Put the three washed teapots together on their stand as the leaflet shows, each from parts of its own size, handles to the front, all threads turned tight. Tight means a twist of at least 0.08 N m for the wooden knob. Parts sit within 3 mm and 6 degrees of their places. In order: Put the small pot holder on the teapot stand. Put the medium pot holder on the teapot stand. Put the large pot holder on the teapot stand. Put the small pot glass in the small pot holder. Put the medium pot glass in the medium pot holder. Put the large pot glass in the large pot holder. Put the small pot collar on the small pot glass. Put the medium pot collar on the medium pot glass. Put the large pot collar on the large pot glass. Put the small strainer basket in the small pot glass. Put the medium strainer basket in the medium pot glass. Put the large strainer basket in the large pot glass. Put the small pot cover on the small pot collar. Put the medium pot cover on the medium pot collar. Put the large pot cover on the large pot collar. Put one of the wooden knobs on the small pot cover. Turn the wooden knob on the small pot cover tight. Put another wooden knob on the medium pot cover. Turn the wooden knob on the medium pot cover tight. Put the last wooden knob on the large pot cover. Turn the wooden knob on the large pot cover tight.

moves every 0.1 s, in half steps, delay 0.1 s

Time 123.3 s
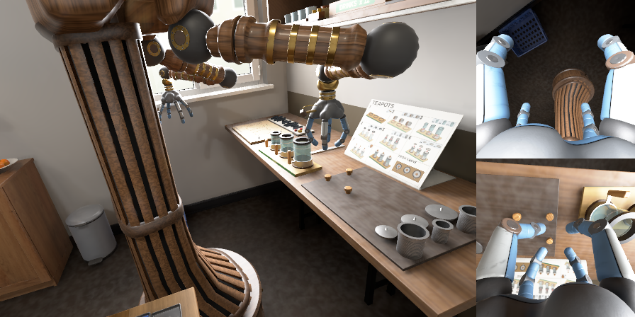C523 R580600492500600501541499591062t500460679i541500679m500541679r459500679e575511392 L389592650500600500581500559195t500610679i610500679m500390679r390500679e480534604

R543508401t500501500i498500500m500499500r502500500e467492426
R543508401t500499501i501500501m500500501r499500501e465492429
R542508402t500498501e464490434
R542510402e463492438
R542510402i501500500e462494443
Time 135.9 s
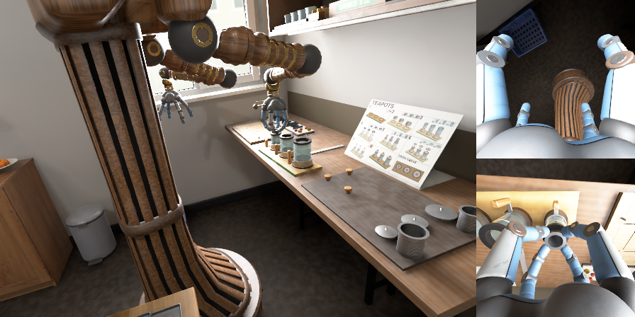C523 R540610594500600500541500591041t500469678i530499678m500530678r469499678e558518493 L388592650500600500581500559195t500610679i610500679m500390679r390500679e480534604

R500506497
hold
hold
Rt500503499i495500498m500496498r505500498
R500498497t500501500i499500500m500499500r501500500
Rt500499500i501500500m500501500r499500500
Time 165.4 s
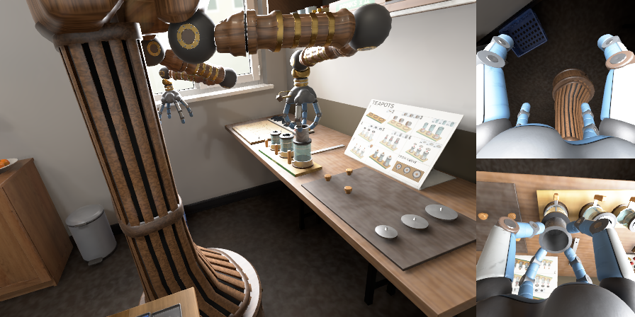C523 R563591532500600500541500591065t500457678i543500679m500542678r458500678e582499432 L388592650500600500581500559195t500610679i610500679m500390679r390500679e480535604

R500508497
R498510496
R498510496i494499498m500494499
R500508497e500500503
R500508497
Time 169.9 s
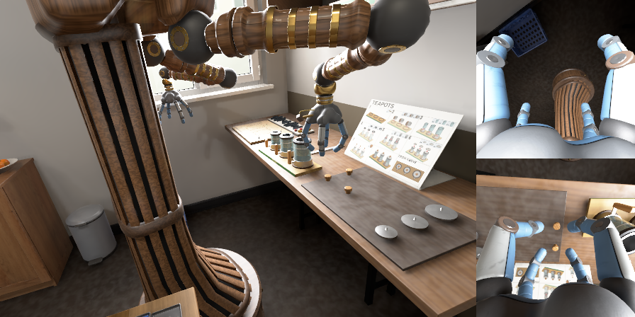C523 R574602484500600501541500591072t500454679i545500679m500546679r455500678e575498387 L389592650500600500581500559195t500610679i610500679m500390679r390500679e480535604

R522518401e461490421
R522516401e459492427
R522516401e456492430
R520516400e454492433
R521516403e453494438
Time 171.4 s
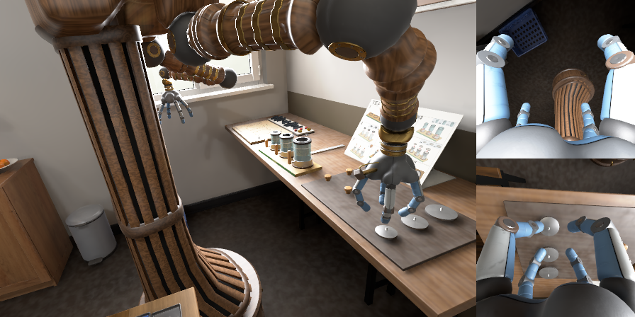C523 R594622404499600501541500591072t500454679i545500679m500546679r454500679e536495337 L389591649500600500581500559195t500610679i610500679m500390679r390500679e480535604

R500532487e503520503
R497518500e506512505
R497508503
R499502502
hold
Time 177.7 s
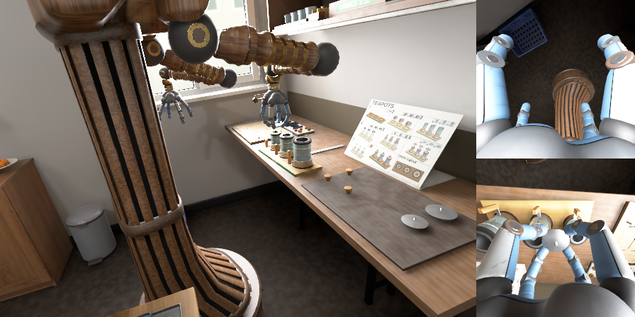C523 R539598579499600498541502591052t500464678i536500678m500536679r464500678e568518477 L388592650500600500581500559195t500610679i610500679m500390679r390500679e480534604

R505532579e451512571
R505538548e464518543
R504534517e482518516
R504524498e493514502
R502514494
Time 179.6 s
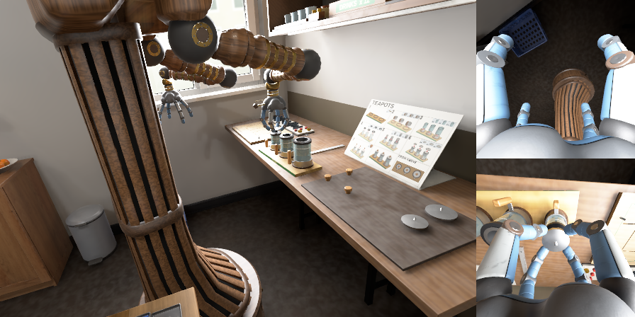C523 R540608594500600499541500591052t500464678i536500678m500536679r464500678e557521492 L388592650500600500581500559195t500610679i610500679m500390679r390500679e480534604

R500506497
R498508496
R498508496502500501500
R500508497
R500506497
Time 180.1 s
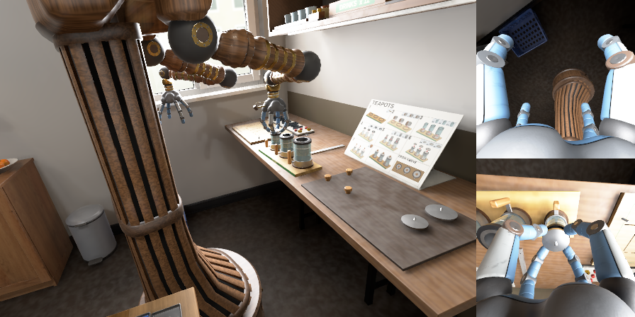C523 R540611593500600500541500591052t500464678i536500678m501536679r464500679e557523492 L388592650500600500581500559195t500610679i610500679m500390679r390500679e480534604

R500506497
R500504497
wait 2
Rt500504498i495500498m500494498r505500498
R498498496t500499500i499500500m500499500r501500500
Ri501500500m500501500r499500500
Rt500499500i501500500m500502500r498500500
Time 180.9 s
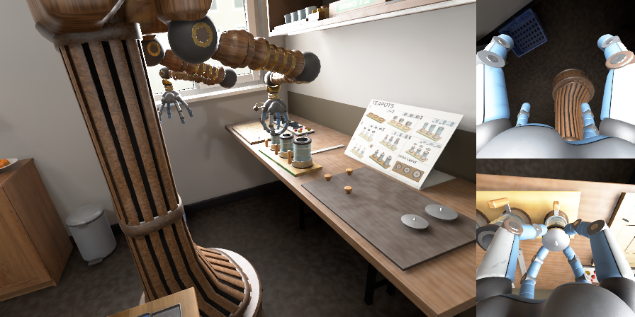C523 R540612593500600500541500591055t500462679i538499679m501538679r463500679e557524491 L388592650500600500581500559195t500610679i610500679m500390679r390500679e480534604

Rt500498500i502500500m500502500r498500500
Rt500497500i503500500m500503500r497500500
Rt500493500i507500500m500507500r492500500
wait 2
R501468496t500498500m499502500
R505438488t500493500i507501500m499507500r494500500e516468493
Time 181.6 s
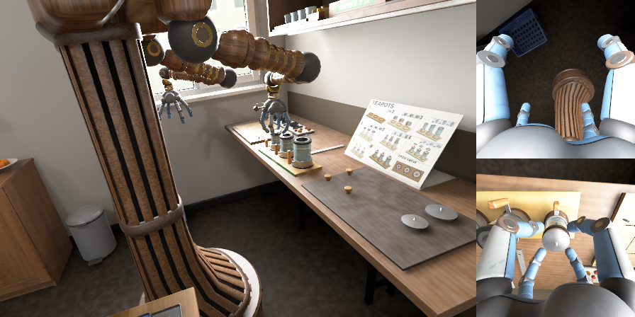C523 R540612593500600500541500591070t500455679i545499679m501545679r455500679e557524491 L388592650500600500581500559195t500610679i610500679m500390679r390500679e480534604

R515428460e534464468
R526436434e544472443
R537454414i502500500e547486425
R541474404e545492418
R540488401
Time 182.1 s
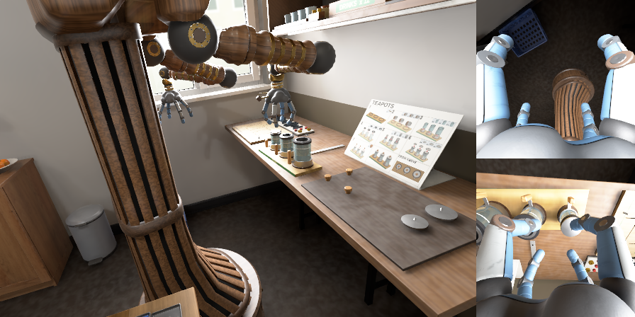C523 R546596581500600501541499591084t500448679i552500679m500552679r449500679e568516478 L388592650500600500581500559195t500610679i610500679m500390679r390500679e480534604

R540496401
R540502401e528504409
R542506399e525498407
R542508399
R542508399
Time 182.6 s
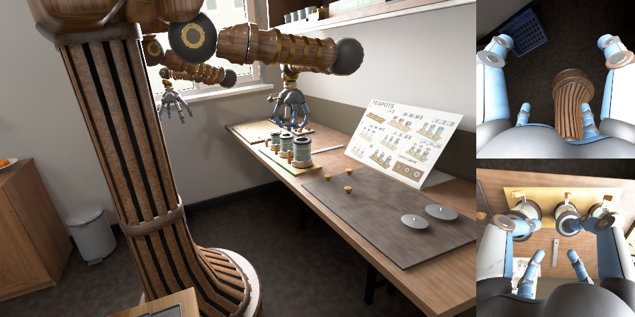C523 R557595554500600501541499591084t500448679i552500679m500552679r449500679e578516451 L388592650500600500581500559195t500610679i610500679m500390679r390500679e480534604

R542508399e510502407
R542508402e506498409
R542508402e501496408
R540508401
R540506401
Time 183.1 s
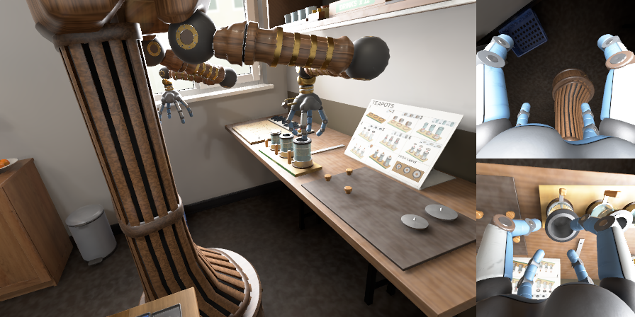C523 R569598527500600501541499591084t500448679i552500679m500552679r449500679e580517423 L388592650500600500581500559195t500610679i610500679m500390679r390500679e480534604

R540508401e487496412
R542508402e485492415
R541506404e481492417
R541508404e477494418
R542508402e473494420
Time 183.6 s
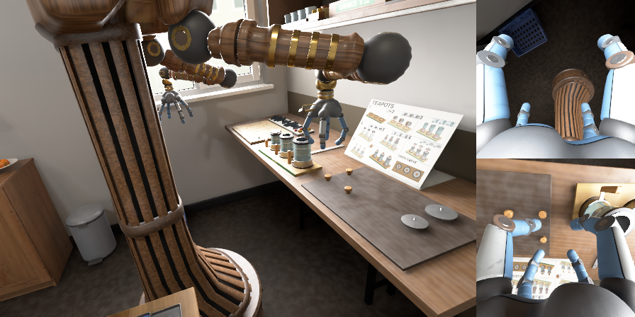C523 R581600499500600501541500591084t500448679i552500679m500552679r449500679e575515396 L389592650500600500581500559195t500610679i610500679m500390679r390500679e480534604

R540508401e470492423
R539506403e469490428
R541506404e468490435
R541506404e465490435
R539506403e464490439
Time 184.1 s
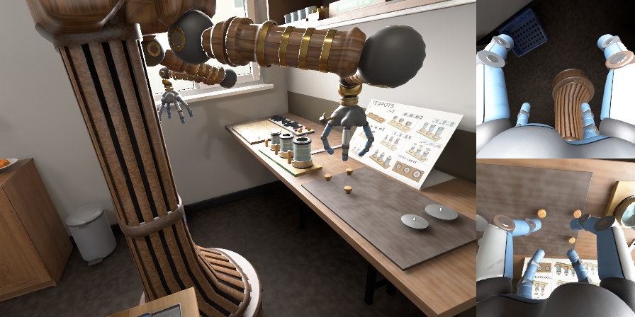C523 R593603472500600501541500591084t500448679i552500679m500552679r449500679e566513373 L389592649500600500581500559195t500610679i610500679m500390679r390500679e480534604

R539508403e463492444
R541508404e464492449
R541508404e464492452
R541508404e468494460
R539512405e468496463
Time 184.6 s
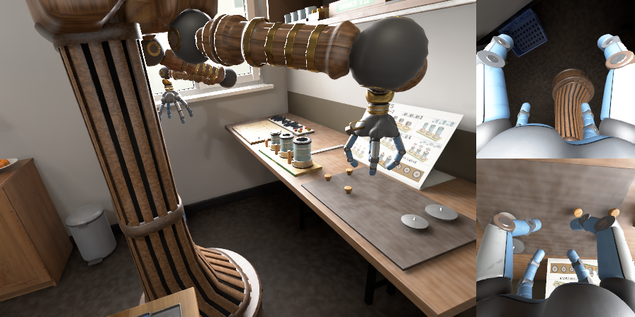C523 R604605445499600501541500591084t500448679i552500679m500552679r449500679e555510356 L389592649500600500581500559195t500610679i610500679m500390679r390500679e480534604

R539516405e470498467
R538524407e474508476
R537534411e477514481
R532546417e482520488
R525558438e488532498
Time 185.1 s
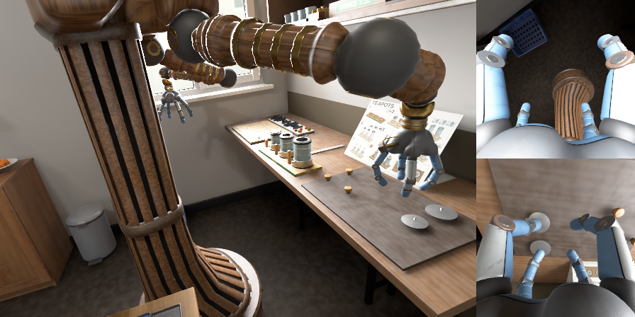C523 R616612419499600501541500591084t500448679i552500679m500552679r449500679e546511347 L389591649500600500581500559195t500610679i610500679m500390679r390500679e480534604

R516566459e495536506
R505554481e502526510
R500536497
R497518503
R496508502
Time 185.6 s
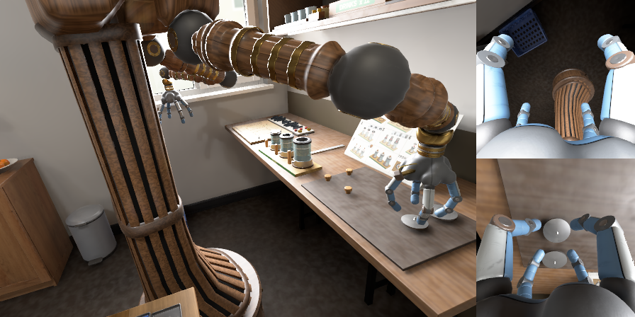C523 R620627408499600500541500591084t500448679i552500679m500552679r449500679e544519348 L389591649500600500581500559195t500610679i610500679m500390679r390500679e480534604

R497502500
R497500500
hold
hold
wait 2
R497496503
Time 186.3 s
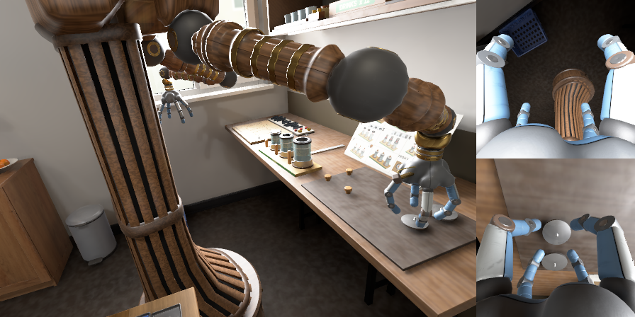C523 R620629409500600500541500591084t500448679i552500679m500552679r449500679e544520348 L389591649500600500581500559195t500610679i610500679m500390679r390500679e480534604

hold
R497498503
hold
hold
hold
R497512500
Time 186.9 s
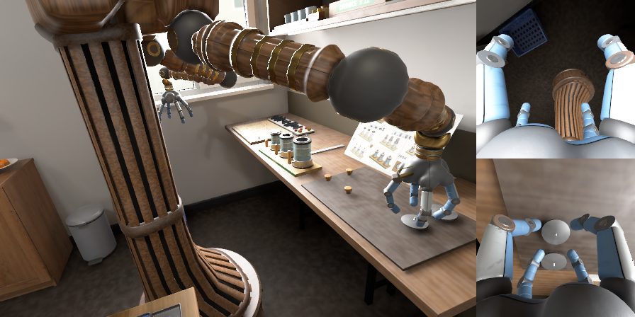C523 R620629409500600500541500591084t500448679i552500679m500552679r449500679e544520348 L389591649500600500581500559195t500610679i610500679m500390679r390500679e480534604

R497526500
R497528500
R498522499500500497500
R497516500
R496510502t500502500i498500500m500497500r503500500
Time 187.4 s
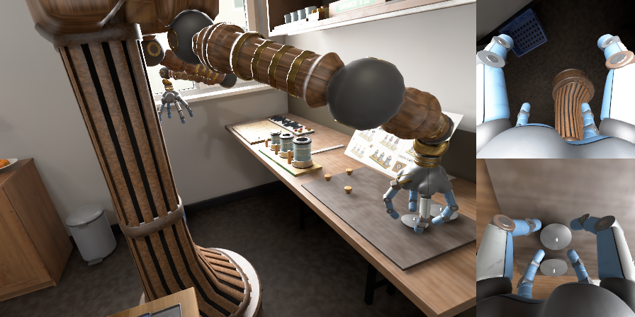C523 R620635409500600500541500591084t500448679i552500679m500552679r449500679e544524349 L389591649500600500581500559195t500610679i610500679m500390679r390500679e480534604

R497506500t500508500i492500500m500491500r509500500
R497504500t500511500i489500500m500488500r513500500
Rt500511500i489500500m500489500r506500500
Rt500505500i495500500m500494499r506500499
Rt500502499i497500499r505500498
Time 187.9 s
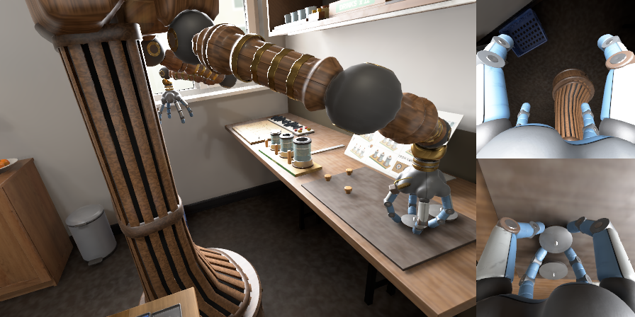C523 R620637409500600500541500591066t500457679i543500679m500543680r457500680e544525350 L389591649500600500581500559195t500610679i610500679m500390679r390500679e480534604

Rt500504497i493500497m500491496r510500496
Rt500508496i488500495m500487495r514500495
hold
R497492500
R495468506
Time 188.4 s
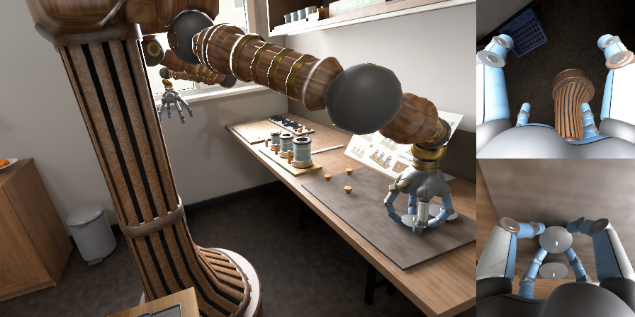C523 R620637409500600500541500591064t500458678i543500679m500542679r459500679e544525350 L389591649500600500581500559195t500610679i610500679m500390679r390500679e480534604

R490444518e508470496
R479436545e514466501
R467440571e521472509
R461450585e526482519
R459458591e530492527
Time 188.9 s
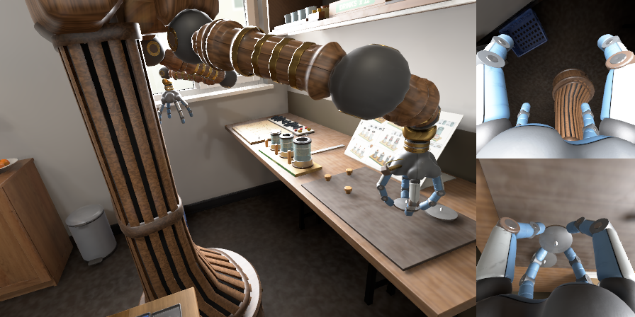C523 R616624419501600500541499591064t500458678i543500679m500542679r459500679e546518349 L389591649500600500581500559195t500610679i610500679m500390679r390500679e480534604

R458466592e533496532
R456472591e535500536
R458476592e535506542
R456478594e537506546
R456478594e541504554
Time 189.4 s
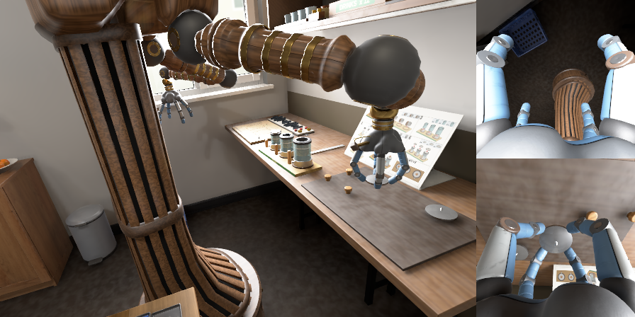C523 R604615444501600500541500591064t500458678i543500679m500542679r459500679e554517357 L389591649500600500581500559195t500610679i610500679m500390679r390500679e480534604

R456478594e541504557
R456478594
R456478594
R456478594
R456478591e538504576
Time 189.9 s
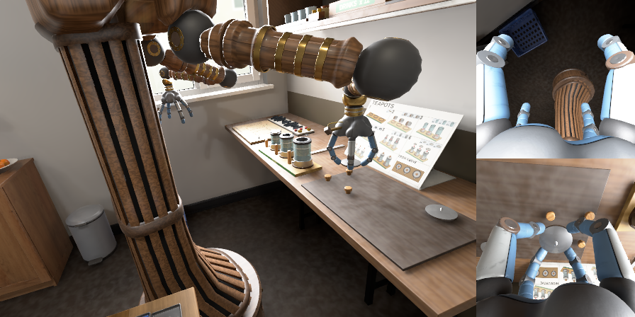C523 R593610471501600500541500591064t500458678i543500679m500542679r459500679e564518372 L389592650500600500581500559195t500610679i610500679m500390679r390500679e480534604

R458478592e537500580
R456478594e535502583
R455478592
R455478592
R456480591e523504594
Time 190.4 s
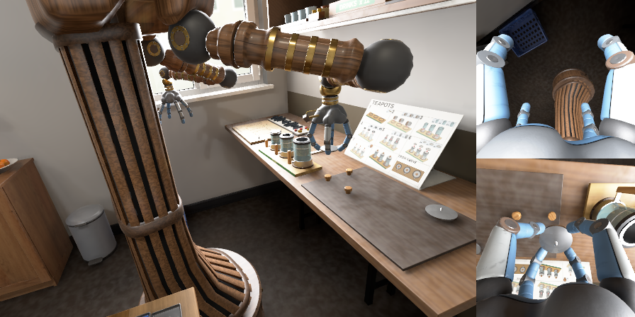C523 R581604497501600500541500591064t500458678i543500679m500542679r459500679e574519394 L389592650500600500581500559195t500610679i610500679m500390679r390500679e480534604

R458478592e520500595
R458478592e516500596
R458478592e512498595
R458478592e506498599
R456480591e501500599
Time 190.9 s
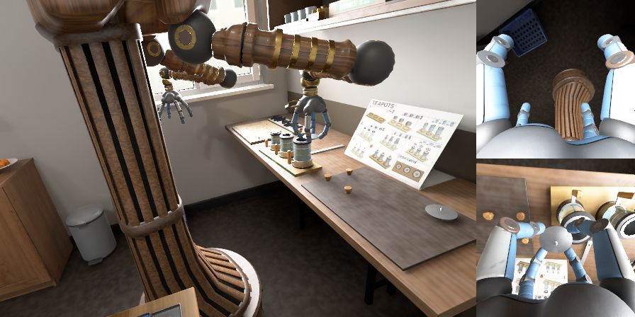C523 R569598523500600499541500591064t500458678i543500679m500542679r459500679e579519420 L389592650500600500581500559195t500610679i610500679m500390679r390500679e480534604

R457484589e497500598
R458484592e491498602
R458490592e485502599
R457500589e481502596
R461518579e477510585
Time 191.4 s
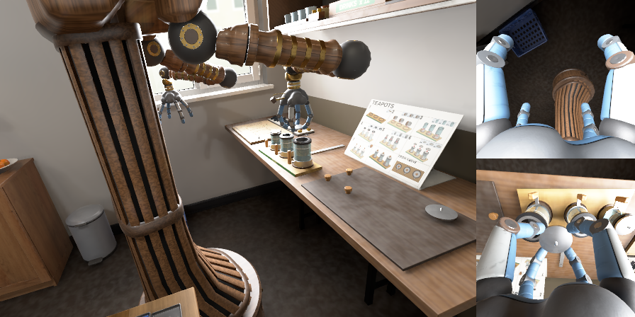C523 R557594550500600499541501591064t500458678i543500679m500542679r459500679e578518448 L388592650500600500581500559195t500610679i610500679m500390679r390500679e480534604

R471532564i489500496r512499496e475516571
R483536536
R492532509
R498522496
R501512496
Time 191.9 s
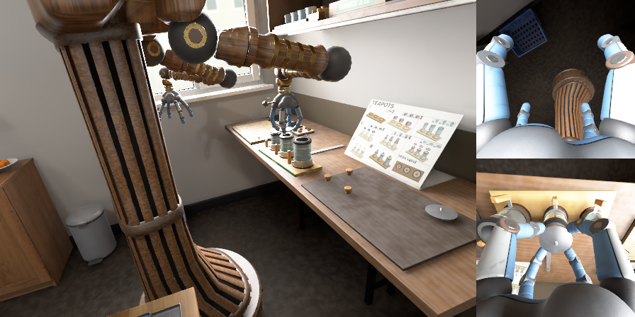C523 R550602565500600499541501591064t500458678i543500678m500541679r459500679e572522464 L388592650500600500581500559195t500610679i610500679m500390679r390500679e480534604

R500506497
hold
R500500497
hold
hold
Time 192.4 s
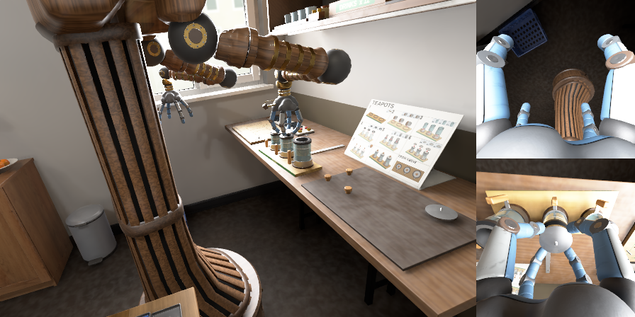C523 R550605565501600500541500591064t500458678i543500678m500541679r459500679e572523463 L388592650500600500581500559195t500610679i610500679m500390679r390500679e480534604

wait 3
R499498494
hold
hold
R500498497
hold
hold
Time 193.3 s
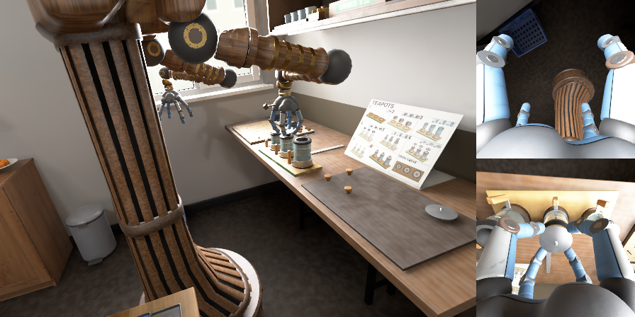C523 R551605564501600500541500591064t500458678i543500678m500541679r459500679e572523463 L388592650500600500581500559195t500610679i610500679m500390679r390500679e480534604

R500502497
R500506497
R500508497
R500508497
R500508497
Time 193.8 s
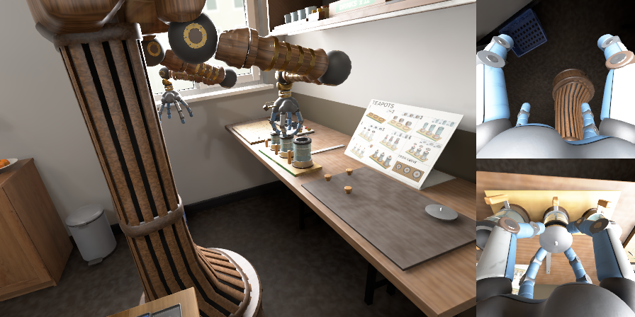C523 R551606564501600500541500591064t500458678i543500678m500541679r459500679e572524463 L388592650500600500581500559195t500610679i610500679m500390679r390500679e480534604

R500508497
R500506497500502503500
R500504497i488499496r512500496
R500502497500500500500
hold
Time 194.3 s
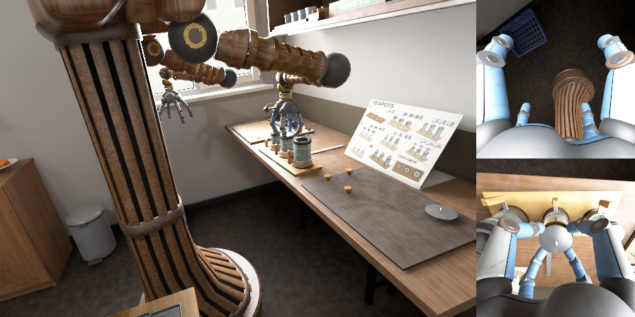C523 R551608564499600500542500591064t500458678i543500678m500541679r459500679e572526462 L388592650500600500581500559195t500610679i610500679m500390679r390500679e480534604

hold
Rt500504499i494500498m500494498r506500498
R500498497t500501500i499500500m500499500r501500500
Rt500499500i501500500m500501500r499500500
Rt500498500i501500500m500502500r498500500
Rt500498500i502500500m500502500r498500500
Rt500497500i503500500m500503500r497500500
Rt500494500i507500500m500508500r492500500
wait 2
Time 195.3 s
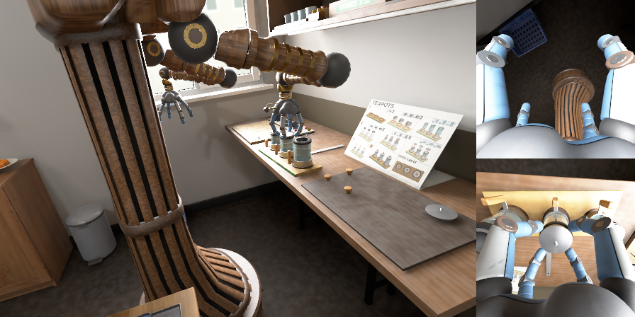C523 R551608564500600500542500591075t500452679i548500679m500547679r453500679e571526463 L388592650500600500581500559195t500610679i610500679m500390679r390500679e480534604

R502468491t500498500e507480498
R508440481t500493500i506500500m500507500r493500500
R528442453i506500500
R547460425e526482425
R557476409500500500500e524486411
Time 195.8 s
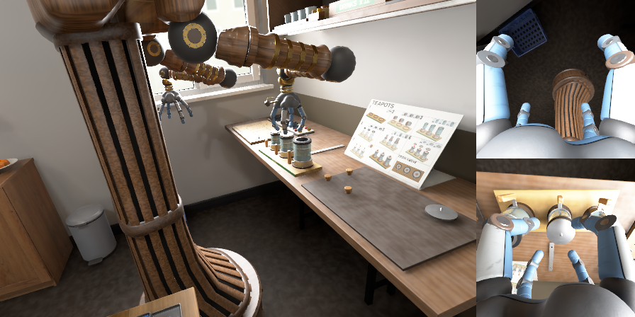C523 R554599560500600500541500591093t500443679i556500679m500556679r444500679e575521457 L388592650500600500581500559195t500610679i610500679m500390679r390500679e480534604

R557492407e517494410
R558500408e511498411
R558504408e507498413
R557508407e502500413
R558510408e498500415
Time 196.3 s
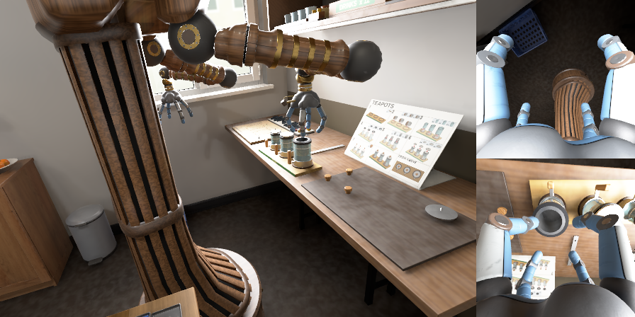C523 R570597535500600501541499591096t500442679i557500679m500558679r442500679e579519430 L388592650500600500581500559195t500610679i610500679m500390679r390500679e480534604

R557512409e495498418
R558512408e491500420
R558510408e488496423
R555510408e486496426
R555512408e483496429
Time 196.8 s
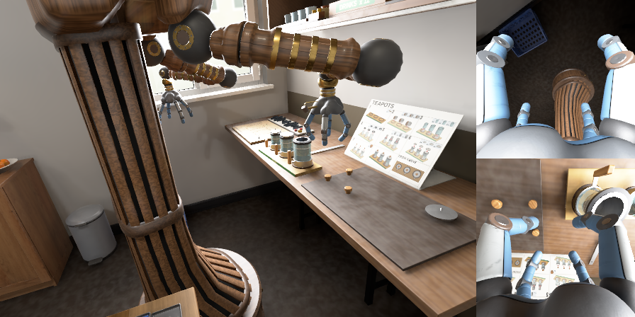C523 R586600509500600500541500591096t500442679i557500679m500558679r442500679e577518405 L389592650500600500581500559195t500610679i610500679m500390679r390500679e480534604

R557512409
R557510409
R555510408e479496441
R557510409e479492447
R556510411e478494451
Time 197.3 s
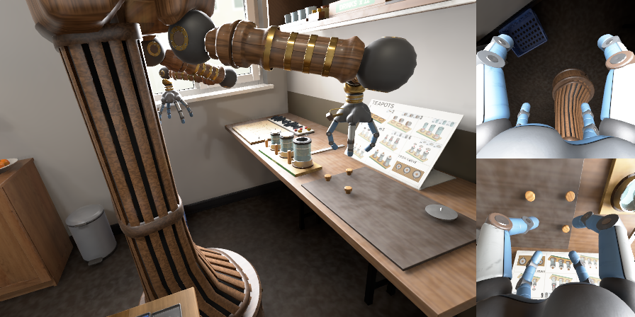C523 R603604484500600500541500591096t500442679i557500679m500558679r442500679e571517385 L389592650500600500581500559195t500610679i610500679m500390679r390500679e480534604

R555512408e479494454
R557512409
R557510409
R557508409e483498470
R556510411e485496474
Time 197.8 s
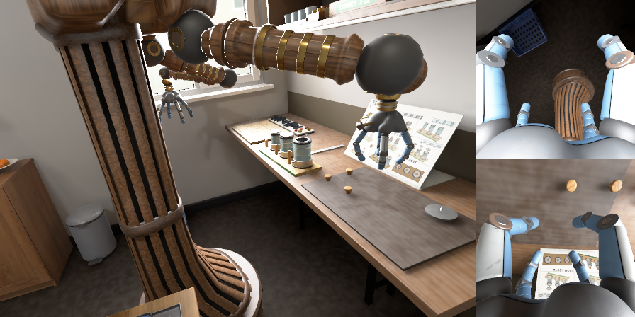C523 R619607459499600500541500591096t500442679i557500679m500558679r442500679e564516372 L389592649500600500581500559195t500610679i610500679m500390679r390500679e480534604

R556512411e485498477
R554516410e487502481
R554518412e490506490
R553526414e494514498
R552534418e497514503
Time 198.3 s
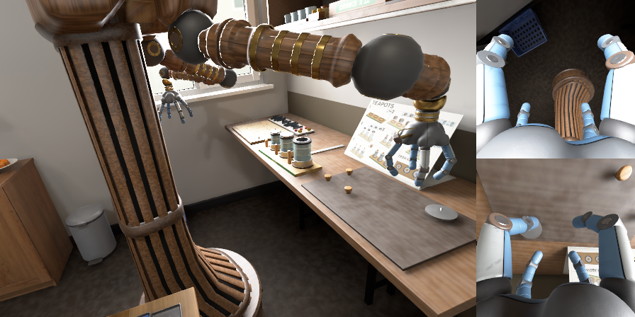C523 R635612433499600500541500591096t500442679i557500679m500558679r442500679e560516365 L389591649500600500581500559195t500610679i610500679m500390679r390500679e480534604

R542548431
R531556450
R516550474
R504534493
R496520502
